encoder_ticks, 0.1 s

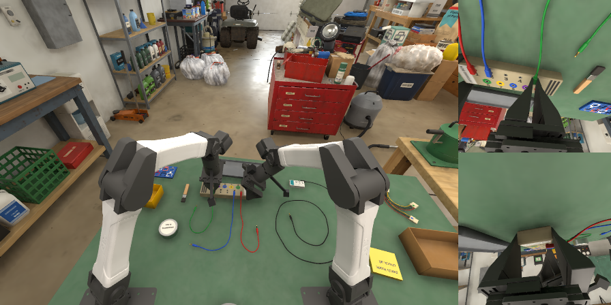R joints 22 23 106 30 55 -56, 418 -83 14, 6 64 -77, -100 10 0, 60. L joints 35 30 83 53 97 29, 404 59 41, 25 -3 -97, 10 100 -1, 7. Camera -76 0 654, 75 0 -66, 0 -100 0
2298,2307,3252,2391,2677,1415,60,2445,2394,2998,2651,3151,2374,7

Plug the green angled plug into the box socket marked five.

2298,2307,3252,2391,2677,1414,55,2445,2394,2998,2651,3149,2374,21
